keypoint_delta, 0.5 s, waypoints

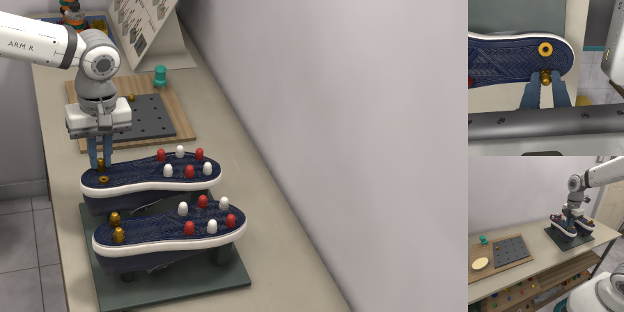R -184 726 921, 0 100 0, -92 0 -39, 15. Base. Camera 1663, 6 60 80, 100 -10 0

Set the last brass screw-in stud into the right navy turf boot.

R500500500514500506487499494
